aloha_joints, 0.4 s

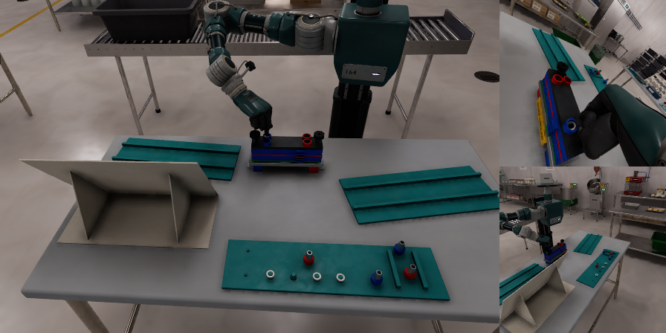R joints 75 102 -84 127 131 -50 -59, 344 -247 138, 4 23 -97, 41 88 22, 0, tips 21 44 80, 17 48 125, 6 43 75, -10 40 66, -22 39 60. Torso joints 701. Base. Camera 1182 -19 751, -71 -24 -66, -29 96 -4
[1.313, 1.776, -1.474, 2.210, 2.280, -0.865, -1.027, 0.00, 0.021, 0.044, 0.080, 0.017, 0.048, 0.125, 0.006, 0.043, 0.075, -0.010, 0.040, 0.066, -0.022, 0.039, 0.060, 0.701, 0.000, 0.000, 0.000]

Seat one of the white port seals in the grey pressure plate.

[1.300, 1.759, -1.495, 2.190, 2.289, -0.856, -1.059, 0.00, 0.021, 0.045, 0.080, 0.017, 0.047, 0.125, 0.006, 0.043, 0.075, -0.010, 0.040, 0.066, -0.022, 0.038, 0.060, 0.701, 0.000, 0.000, 0.000]
